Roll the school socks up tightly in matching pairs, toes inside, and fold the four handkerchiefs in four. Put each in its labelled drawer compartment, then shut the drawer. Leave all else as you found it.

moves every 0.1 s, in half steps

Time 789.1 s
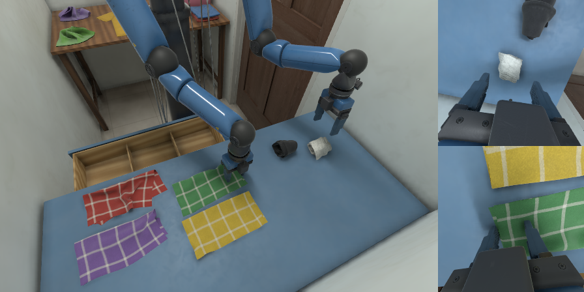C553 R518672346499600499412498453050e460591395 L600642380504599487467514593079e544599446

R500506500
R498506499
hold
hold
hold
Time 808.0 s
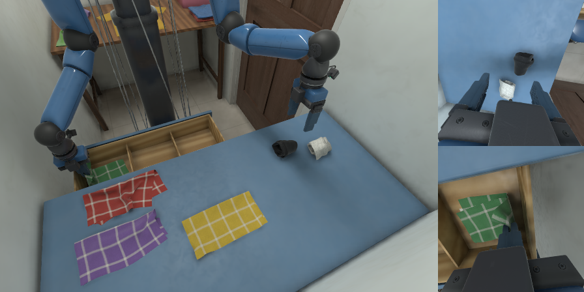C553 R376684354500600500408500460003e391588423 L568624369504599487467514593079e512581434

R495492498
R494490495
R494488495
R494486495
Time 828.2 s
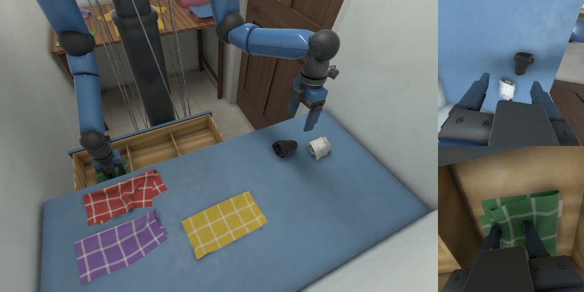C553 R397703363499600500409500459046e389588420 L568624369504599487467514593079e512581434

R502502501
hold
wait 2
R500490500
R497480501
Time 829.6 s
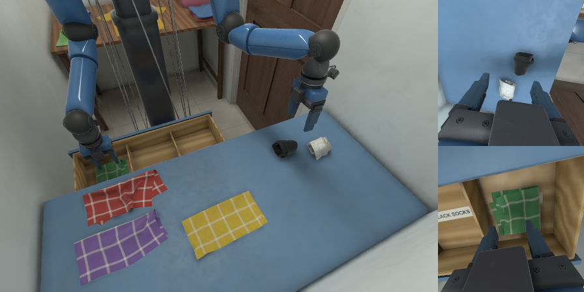C553 R396678363501600500408501460053e387587434 L568624369504599487467514593079e512581434

R496448494
R496454494500500500503
R497464497
R497476497
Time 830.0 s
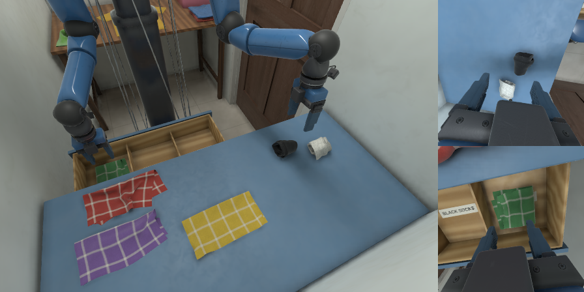C553 R396670362501600500408501460056e387586437 L568624369504599487467514593079e512581434

R498488499
R500496500
hold
hold
R499484493
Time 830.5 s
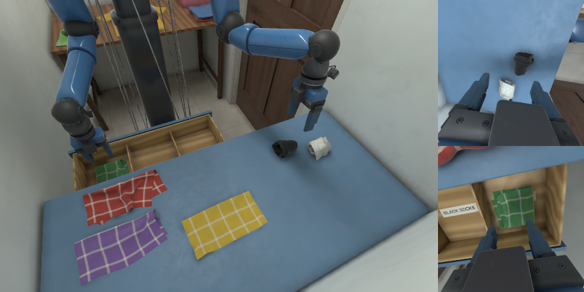C553 R396668361500600500408501460056e387586437 L568624369504599487467514593079e512581434

R500466487
R501450478
R501440470501500503497
R500434461
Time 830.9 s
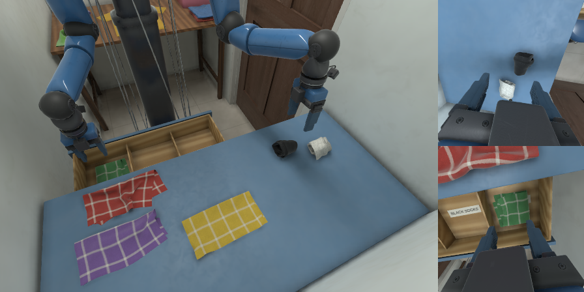C553 R396656356499600500408500460056e388586435 L568624369504599486467514593079e512581434

R503432455
R505438445
R506448439
R507452433
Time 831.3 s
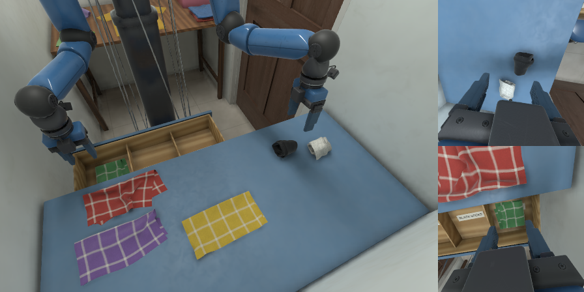C553 R396644345499600500408500460053e389588424 L568624369504599487467514593079e512581434

R508454425
R509460418
R509462416
R514466416500498500500
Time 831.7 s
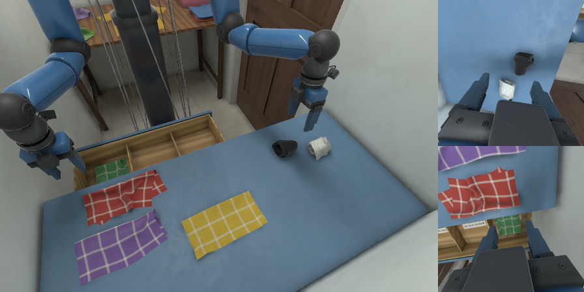C553 R398634325499600501409500460053e391588406 L568624369504599487467514593079e512581434

R517470415
R516474417
R515478419498500499497
R518480418498500499497
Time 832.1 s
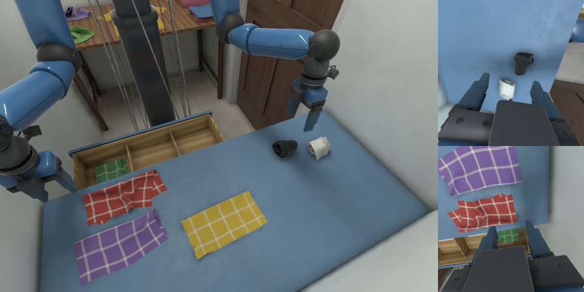C553 R402629306500600500409500459053e393583387 L568624369504599487467514593079e512581434

R520482417
R520482417
R520484417
R522488422
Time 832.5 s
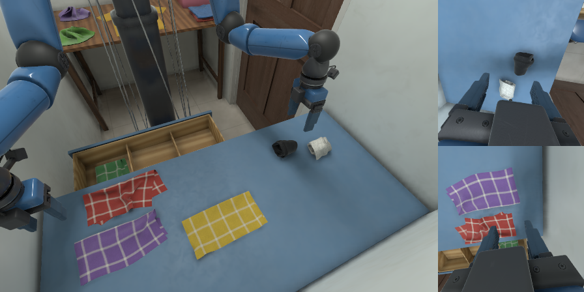C553 R406625288500600501409500459050e396574368 L568624369504599487467514593079e512581434

R521492430
R515494448
R510496463
R506498481
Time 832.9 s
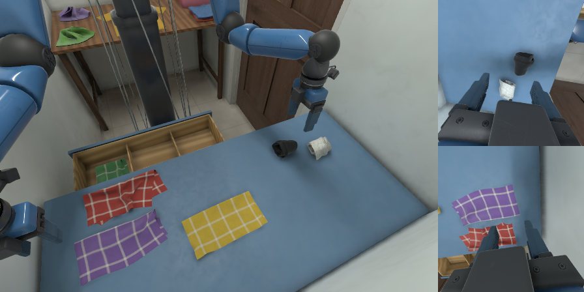C553 R410624277500600500409500459050e398565356 L568624369504599487467514593079e512581434

hold
hold
hold
L500500500
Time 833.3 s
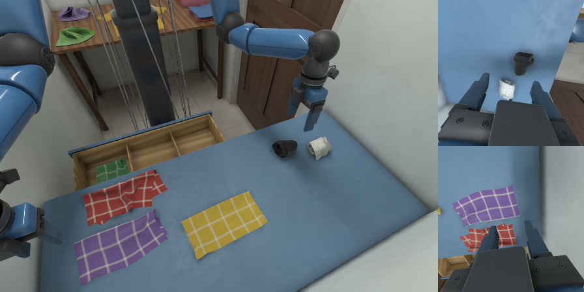C553 R410624277500600500409500459050e398565356 L568624369504599487467514593079e512581434

R498506499e500508500 L500506500e500508500
R498520499e500520500 L500520500e500520500
R499534502e500534500 L500534500e500534500
R500544500e500540500 L500544500e499540502
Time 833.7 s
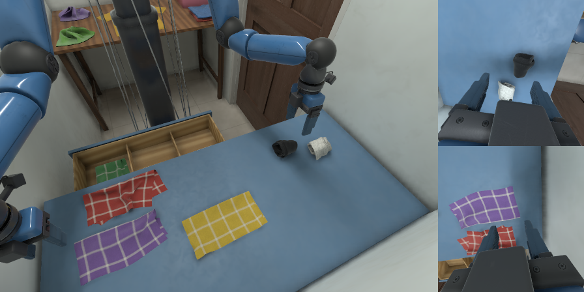C553 R409630277500600500409500459050e398569356 L568630369504599487467514593079e512585434

R500550500e500540500 L500550500e499542502
R500546500e500540500 L500546500e499540502
R499540502e500540500 L499538502e500540500
R499536502e500540500 L499536502e500540500
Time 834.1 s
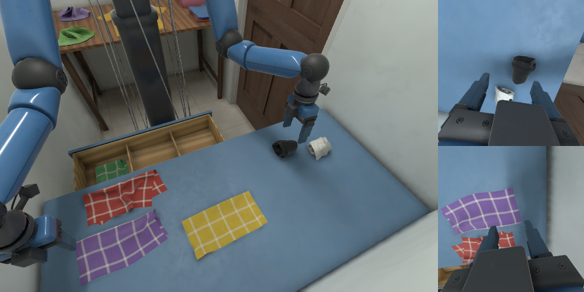C553 R410639277500600500409500459050e398578356 L568639369504599487467514593079e512595435

R500536500e500538500 L500538500e500540500
R500540500e501538498 L500540500e500540500
R500540500e500540500 L500540500e500540500
R500538500e500540500 L500538500e500540500
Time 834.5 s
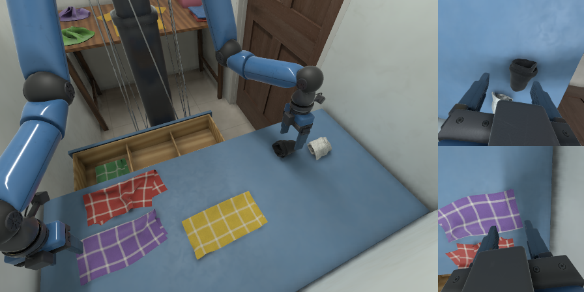C553 R410649277500600500409500459050e398587356 L568649369504599487467514593079e512603435

R500538500e500540500 L500538500e500540500
R500532500e500540500 L500532500e500540500
R500522500e500538500 L500522500e501536498
hold
